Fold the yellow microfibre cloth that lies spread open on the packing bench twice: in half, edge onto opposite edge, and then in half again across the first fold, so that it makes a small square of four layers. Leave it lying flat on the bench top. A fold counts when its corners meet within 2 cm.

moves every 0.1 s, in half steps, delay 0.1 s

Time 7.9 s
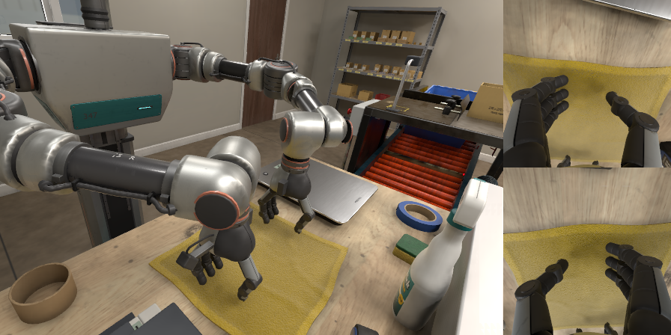C527 R496601331500600500418499557058t500461645i523536647m500536647r477536647e413536331 L528601377500600500582500443058t500539645i523463647m500463647r477463647e523530459

R497524501 L497522501
R500512500 L500512500
hold
hold
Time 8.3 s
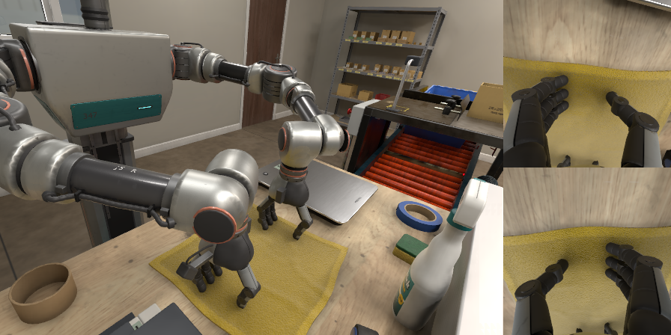C527 R496605331500600500418500557058t500461645i523536647m500536647r477536647e413539331 L527605377500600500582500443058t500539645i523463647m500463647r477463647e523533458

Rt500501500 Lt500499500i500501500m500501500r500501500
Rt500505500i500495500m500495500r500495500 Lt500495500i500505500m500505500r500505500
R500504500
Rt500505500 L500504500t500495500i500505500m500505500r500505500
Rt500505500i500495500m500495500r500495500 Lt500495500i500505500m500505500r500505500
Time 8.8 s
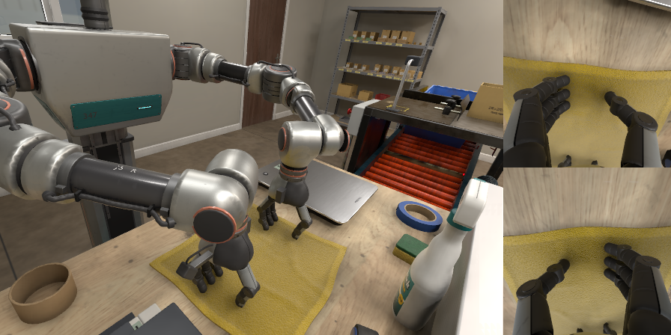C527 R496605331500600500418500557052t500464645i523533647m500533647r477533647e413539331 L527605377500600500582500443052t500536645i523466647m500466647r477466647e523533458

Rt500505500i500495500m500495500r500495500 Lt500495500i500505500m500505500r500505500
Rt500505500i500495500m500495500r500495500 Lt500495500i500505500m500505500r500505500
Rt500505500i500495500m500495500r500495500 Lt500494500i500505500m500505500r500505500
Rt500505500i500495500m500495500r500495500 Lt500494500i500505500m500505500r500505500
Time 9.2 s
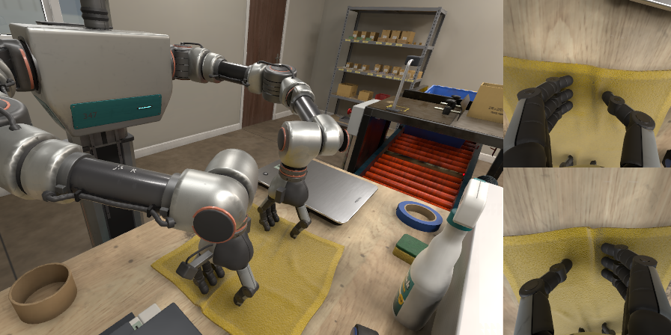C527 R496605331500600500418500557044t500468645i523529647m500529647r477529647e413539331 L527605377500600500582500443044t500532645i523471647m500471647r477471647e523533458

Rt500506500i500495500m500495500r500495500 Lt500494500i500505500m500505500r500505500
Rt500506500i500495500m500495500r500495500 Lt500494500i500505500m500505500r500505500
Rt500506500i500495500m500495500r500495500 Lt500494500i500505500m500505500r500505500
Rt500506500i500495500m500495500r500495500 Lt500494500i500505500m500505500r500505500
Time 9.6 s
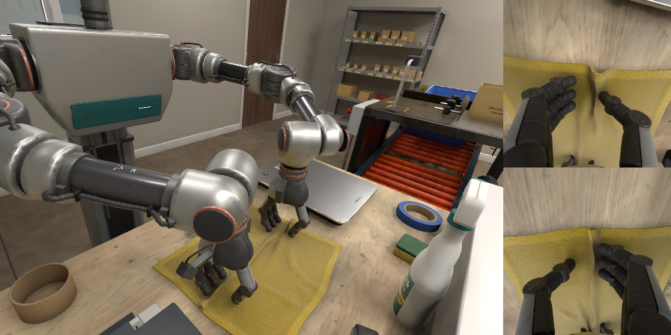C527 R496605331500600500418500557033t500473645i523524646m500524647r477524647e413539331 L527605377500600500582500443033t500527645i523476647m500476647r477476647e523533459

Rt500506500i500495500m500495500r500495500 Lt500494500i500505500m500505500r500505500
Rt500506500i500495500m500495500r500495500 Lt500494500i500505500m500505500r500505500
Rt500506500i500495500m500495500r500495500 Lt500494500i500505500m500505500r500505500
Rt500506500i500495500m500495500r500495500 Lt500494500i500505500m500505500r500505500
